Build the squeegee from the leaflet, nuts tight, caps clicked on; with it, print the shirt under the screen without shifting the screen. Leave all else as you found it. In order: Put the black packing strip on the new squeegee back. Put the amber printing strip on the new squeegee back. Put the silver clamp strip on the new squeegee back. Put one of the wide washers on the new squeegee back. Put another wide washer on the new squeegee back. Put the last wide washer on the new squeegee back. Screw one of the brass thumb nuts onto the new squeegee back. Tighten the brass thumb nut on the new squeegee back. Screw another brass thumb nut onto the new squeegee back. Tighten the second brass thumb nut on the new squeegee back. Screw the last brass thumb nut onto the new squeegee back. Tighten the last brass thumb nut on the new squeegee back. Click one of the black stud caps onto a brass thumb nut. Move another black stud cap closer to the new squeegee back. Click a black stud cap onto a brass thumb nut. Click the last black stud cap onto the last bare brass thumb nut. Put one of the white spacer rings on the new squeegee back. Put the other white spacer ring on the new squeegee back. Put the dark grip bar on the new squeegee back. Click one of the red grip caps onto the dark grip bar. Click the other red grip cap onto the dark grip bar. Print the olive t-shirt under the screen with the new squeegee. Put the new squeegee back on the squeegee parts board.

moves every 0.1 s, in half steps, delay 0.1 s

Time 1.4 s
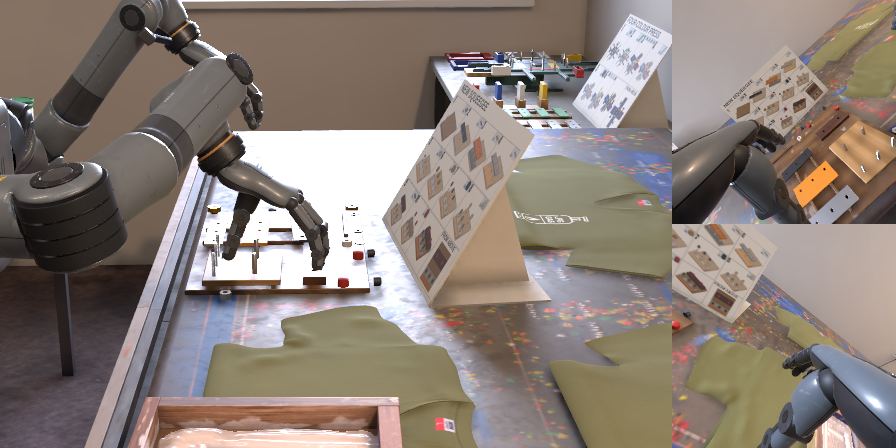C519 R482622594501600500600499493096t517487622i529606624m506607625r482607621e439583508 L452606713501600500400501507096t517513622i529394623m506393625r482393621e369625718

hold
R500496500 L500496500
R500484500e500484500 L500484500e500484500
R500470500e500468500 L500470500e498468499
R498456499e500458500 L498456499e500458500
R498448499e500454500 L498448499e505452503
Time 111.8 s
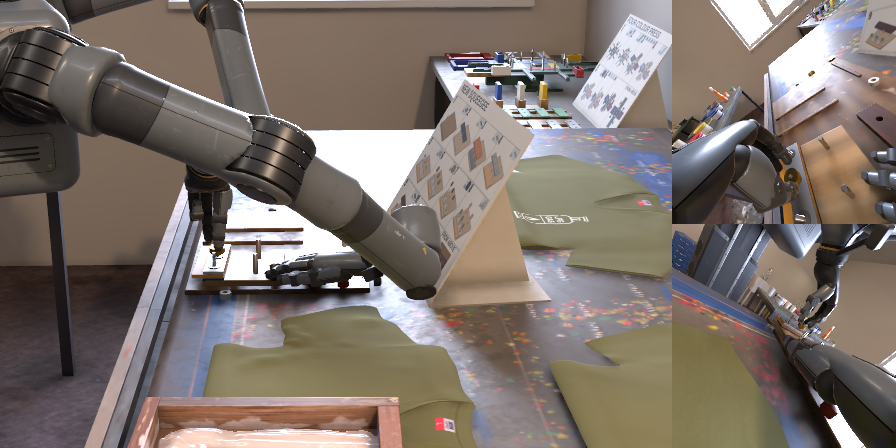C519 R496668653475595517421470553029t558603574i533643596m506654601r478644597e483588577 L454645675500600501541501409024t517474624i525433625m506433624r487459560e443544713

L499500502500392500500r500501506
Ri499497504m500494506 L499502502501392498500m500499500r500500504
Ri499496504m500493506 L501502503501392498500
Ri499495505m500493507 L501502503498392499500r500500502
Ri499495505 L501502503498392499500r500500501e461512567
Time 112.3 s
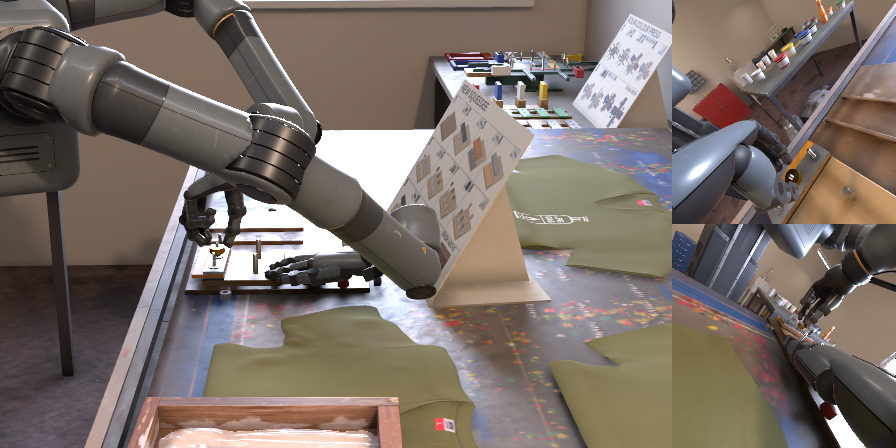C519 R496668653475595517421470553028t558603574i533641599m506652601r478644597e483588577 L454645675500600501599501486025t517474624i525433625m506432624r487460566e438552727

Ri500500499 L499502502499392497500
L500500500501390498500
Ri500501498 L499500502498392499500
Ri500500498 L499502502498392499500
Ri500500498m500494507 L499502502499390497500
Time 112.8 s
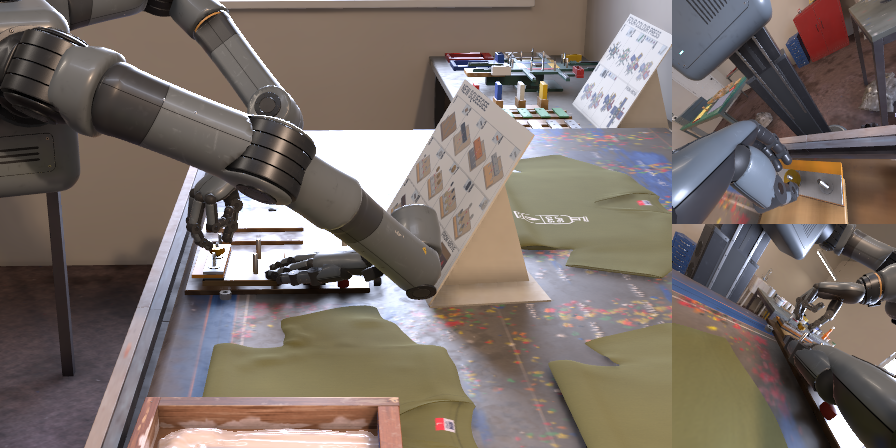C519 R496668653475595517421470553028t558603574i533642598m506652602r478644597e483588577 L454645675500600501565500576025t517474624i525433625m506432624r487460567e423553745

Ri500500497 L500500500499390497500e424480551
Rm500494507 L500500500499396497500
Ri500500497 L500498500498418499500
Ri500499498 L498500499498442499500
Ri500499502m500493507 L498500499499470497500
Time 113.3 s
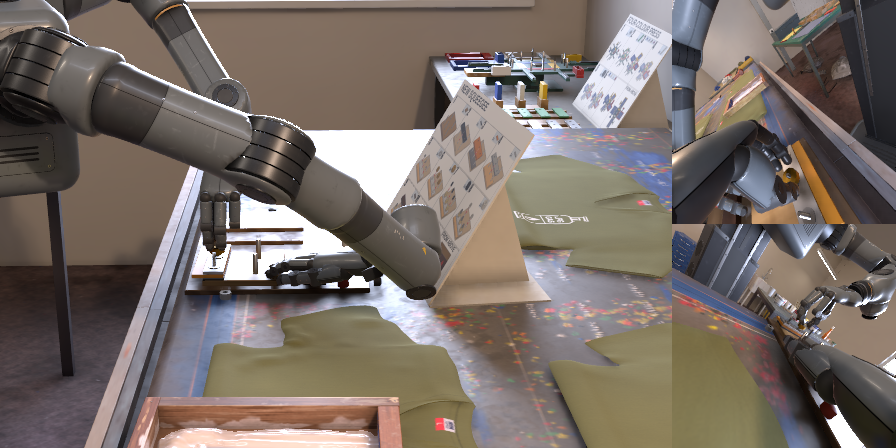C519 R496668653475595517421470553028t558603574i533642595m506654601r478644597e483588577 L454645675499600500487500599025t517474624i525433625m506432624r487460567e409548754

Ri500500502
hold
L500500500500502500500
hold
Ri500499502 L502502501t500497500i500503500m500503500
Rm500493508 L502512501t500495500i499506500m500505500
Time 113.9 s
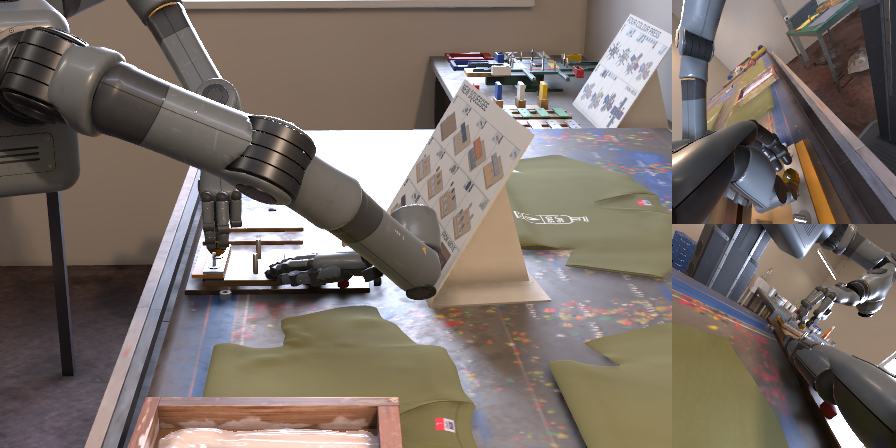C519 R496668653475595517421470553029t558603574i533642596m506653601r478644597e483588577 L454645675500600500483500599024t517474624i525433625m506433624r487460567e408547754

L501520503
Ri500500501 L501516503t499495500i500505500m500505500
L501508503500502500500t500496499i500503499m500502499
Ri500501500 L501504503500510500500t501485495i499509497m500507497r500500498
L501504503500520500500t503475491i499514495m500511495r500500497
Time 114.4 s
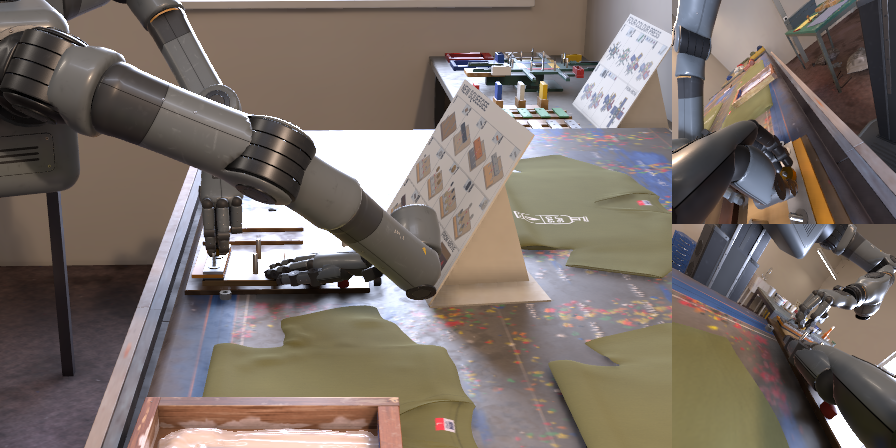C519 R496668653476595517421470553029t558603574i533643596m506653601r478644597e483588577 L454648675500600500486500599016t517469624i525437625m506436624r487460566e409549754

Rm500493507 L501504503500538500500t503473489i499515494m500513494
Ri500499500 L502504501500556500500r500500497
Ri500500499 L502504501500576500500r500500497
Ri500499500m500492508 L502506501499592502500i499515495
Ri500501498 L502506501499606502500m500512495r500500497
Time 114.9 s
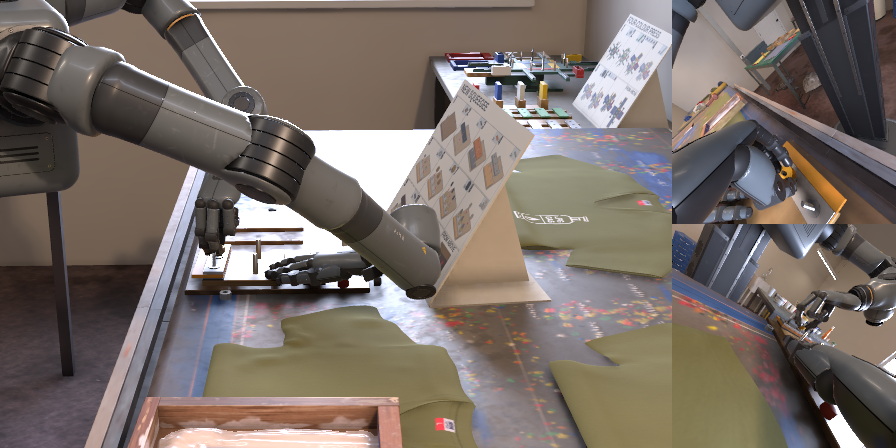C519 R496668653475595517421470553028t558603574i533642598m506653601r478644597e483588577 L454648676500600499542501591014t517468623i525438624m506437624r487460561e418554749

Rm500493507 L502504501500616500500
L500504500500622500500e579498423
Ri500501497 L500504500502620501500r500499498
Ri500501497 L500502500502622501500
Ri500501497 L500502500501622503500
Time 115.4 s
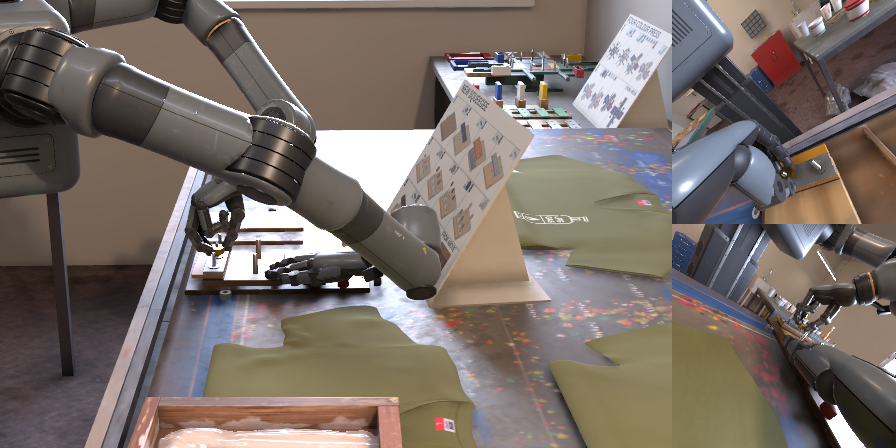C519 R496668653475595517421470553028t558603574i533642597m506653601r478644597e483588577 L454648676500600499600500504014t517469623i525438624m506437624r487459558e436555730

Ri500501496 L500502500499620502500r500499499
L500502500500620500500e531472432
Ri500502495 L500502500500622500500
Ri500500499 L500502500502622501500r500499499
Ri500498503m500492508 L500502500500622500500
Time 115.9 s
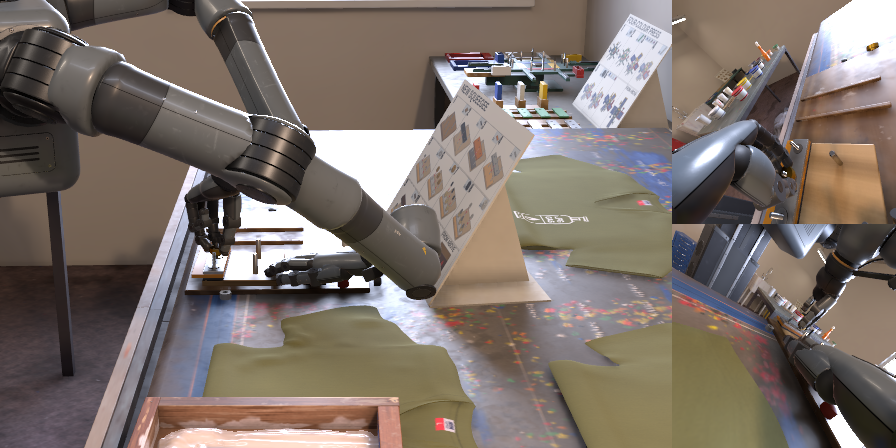C519 R496668653476595517421470553030t558603574i534644593m506653601r478644597e483588577 L455649675499600500549500413014t517469623i525438624m506437624r487458557e443547714

Ri500498503m500492509 L499502502500622500500e500448463
Ri500498504 L499502502500620500500
L499500502500616500500t503480493i499511497m500509497
Ri500499501 L499500502500594500500t501493498i500504499m500503499
Ri500500501 L501498503500564500500t500501500i500499500m500499500
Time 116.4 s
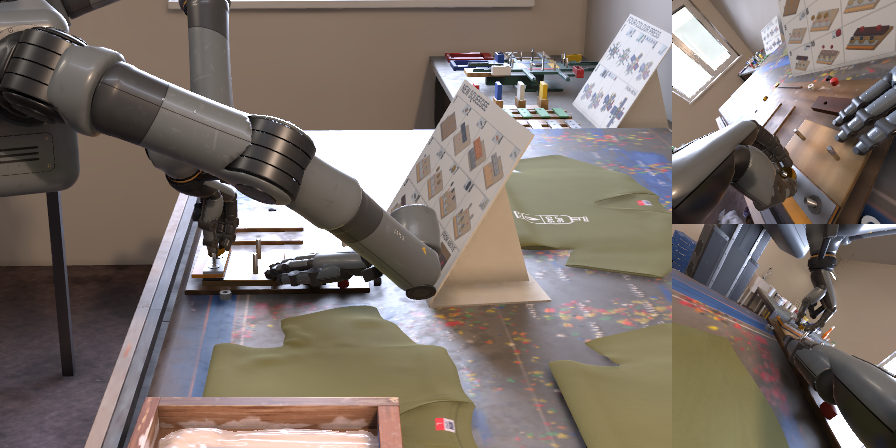C519 R496668653475595517421470553028t558603574i533642597m506653601r478644597e483588577 L454649675499600501449500414015t517469623i525438625m506437624r486457556e441534708

L501496503500516500500i500499500
L501494503500470500500t499501500i500498500m500498500
L500492500500430500500t499501500i500498500m500497500
Ri500498502 L500490500501404498500t500502500i500497500
Ri500497502 L500490500503392499500m500499500e511536506
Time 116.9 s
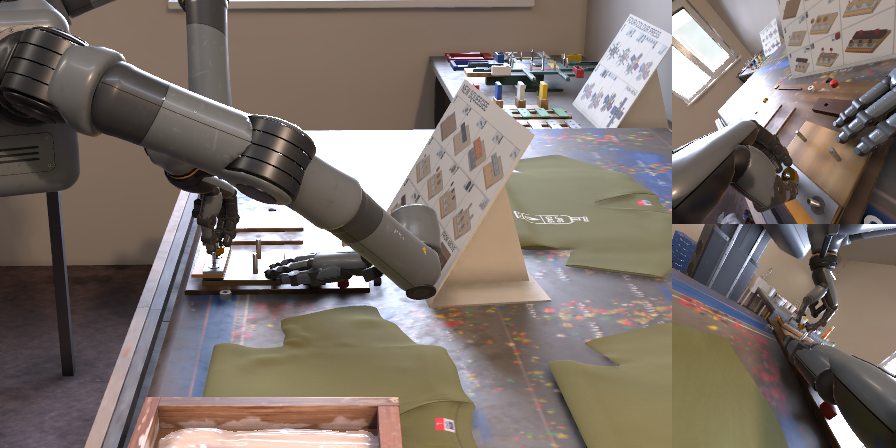C519 R496668653475595517421470553029t558603574i533643597m506653601r478644597e483588577 L454647675500600500481500402021t517472623i525435625m506434624r486457556e442538710

Ri500498501m500491509 L500492500500392500500i500498500r500502504
Ri500500499 L500496500500390500500m500499500r500501505
L501500503500392500500r500501505
Ri500499501 L501502503500392500500i500499500r500501506
Ri500501500 L499502502500392500500r500501505
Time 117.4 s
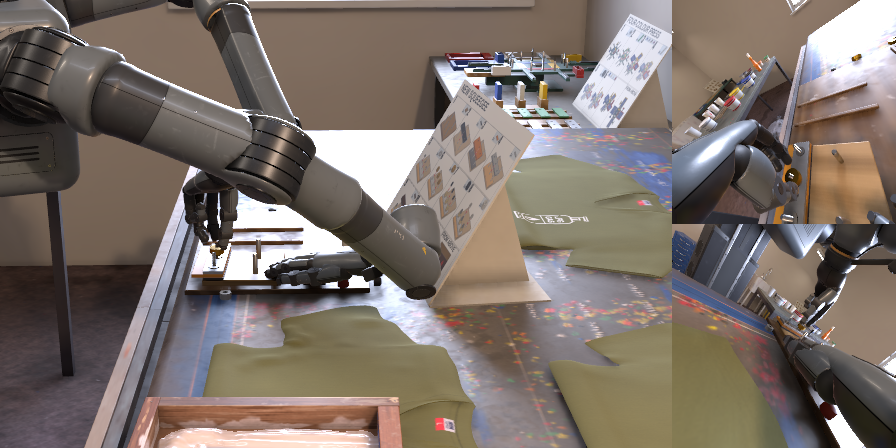C519 R496668653475595517421470553028t558603574i533642596m506653601r478644597e483588577 L454645675500600501574501432024t517474624i525433625m506433624r487459563e442548717

L499502502500392500500r500501504
Ri500500501 L502502501499392497500e470516559
Ri500499501 L502502501499392497500
Ri500499500 L499500502500394500500
L499500502498394499500
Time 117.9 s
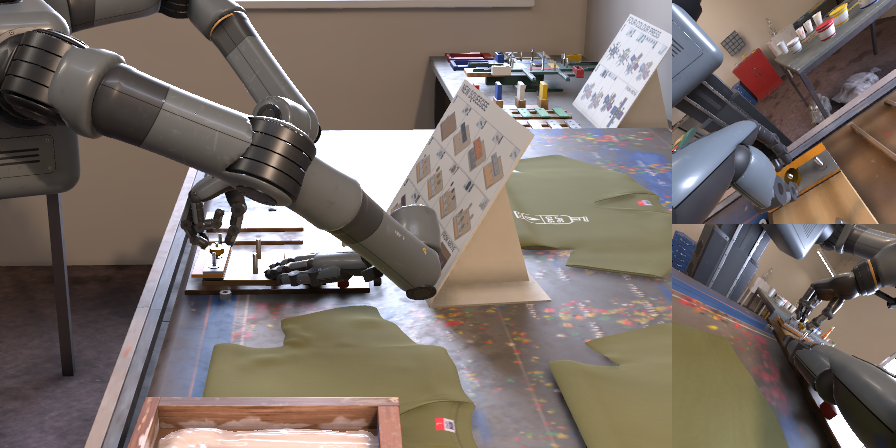C519 R496668653475595517421470553029t558603574i533643596m506653601r478644597e483588576 L454645675500600501597500526025t517474624i525432625m506433624r487460566e434553734

L499502502499392497500
L499502502499392497500
L499500502498390499500e426488560
L497500501498390499500
L499500502499396497500
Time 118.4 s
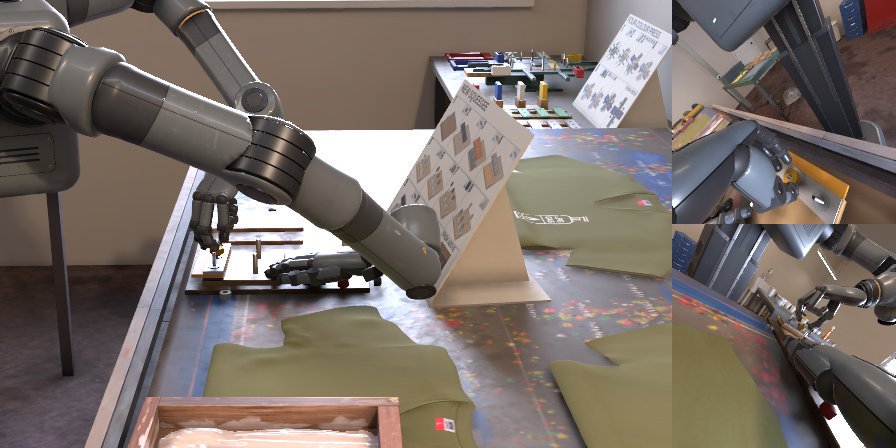C519 R496668653475595517421470553029t558603574i533643596m506653601r478644597e483588577 L454645675499600501529500596025t517474624i525432625m506433624r487460566e416551751

L498500499499416497500
L501498498499444497500
L501500498498472499500
hold
hold
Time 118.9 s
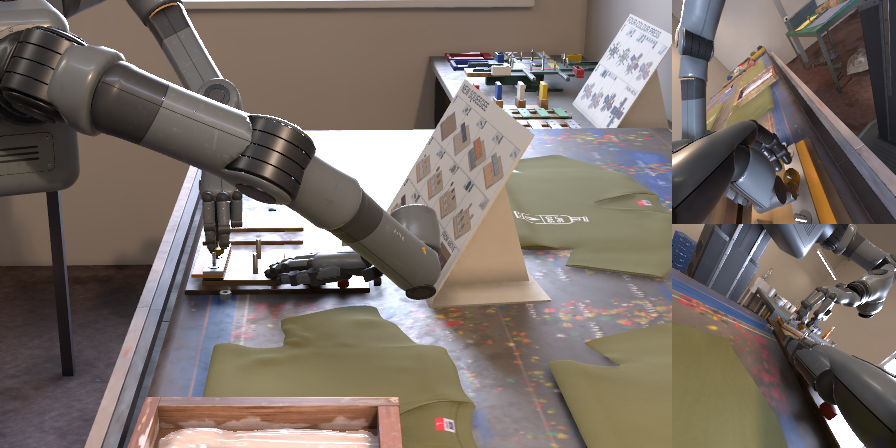C519 R496668653475595517421470553029t558603574i533643596m506653601r478644597e483588577 L454645675500600499483501599025t517474624i525432625m506433624r487460566e408547754

L500500500501500498500
hold
L500500500
L500502500t500497500i500504499m500502500
L501512503t500495500i499506499m500504500
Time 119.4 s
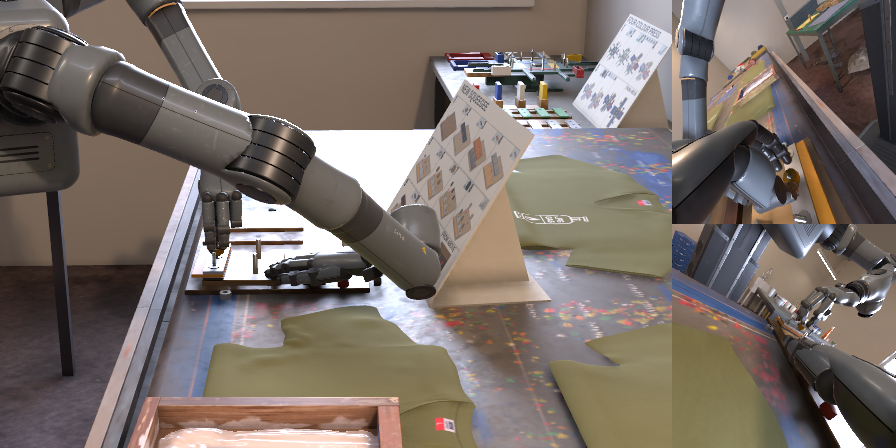C519 R496668653475595517421470553029t558603574i533643596m506653601r478644597e483588577 L454645675500600500483500599024t517473624i525433625m506433624r487460566e408547754

L501520503i499505500
L499516502t500496500i500504500m500504500
L499508502500502500500t500500499i500499500m500499500
L501504503500510500500t501490497i500505498m500504498r500500499
L501504503501522503500t502479493i499510497m500509496r500500497
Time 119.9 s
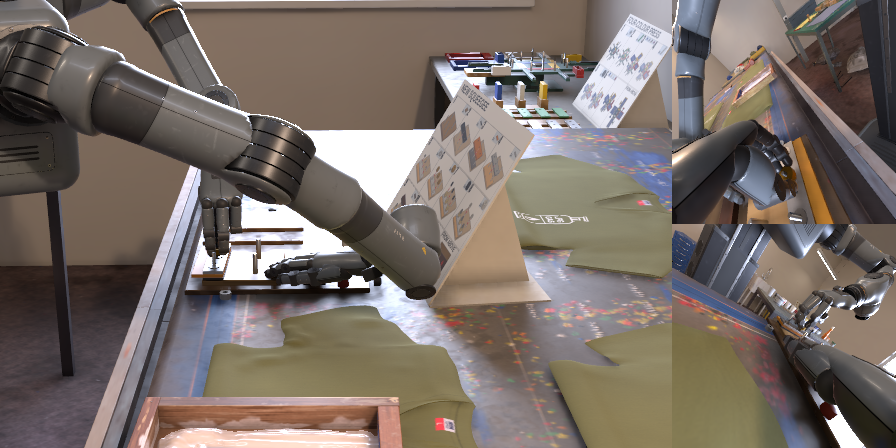C519 R496668653475595517421470553029t558603574i533643596m506653601r478644597e483588577 L454648675501600500486500599017t517470623i525436624m506435624r487460566e409550755

L502504501501538503500t503473490i499514496m500514495
L500504500500554500500i499514495r500500497
L500504500500574500500m500513495r500500497
L502506501499592502500r500500497
L502506501499608502500i499512496r500500497
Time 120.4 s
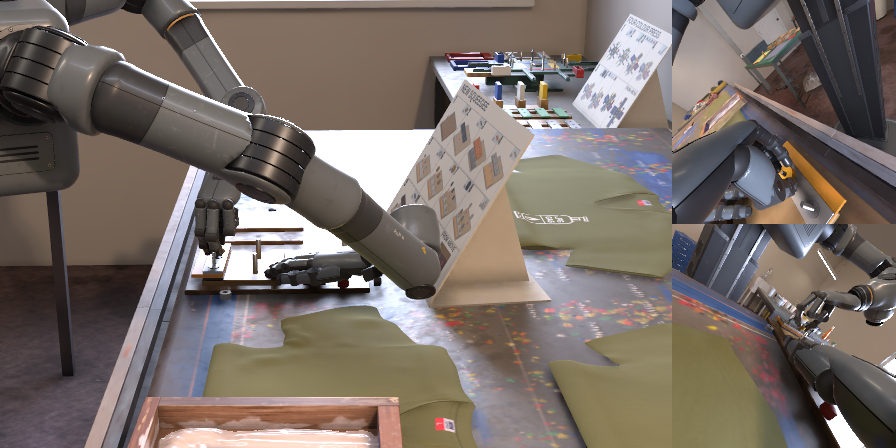C519 R496668653475595517421470553028t558603574i533643596m506653601r478644597e483588577 L454648676500600500542500591014t517468623i525438624m506436624r487460561e418554749

L502504501501616503500
L500504500501620503500r500499497e580500421
L500504500501622503500
L500504500501620503500
Ri500500501 L500502500502622501500r500499499
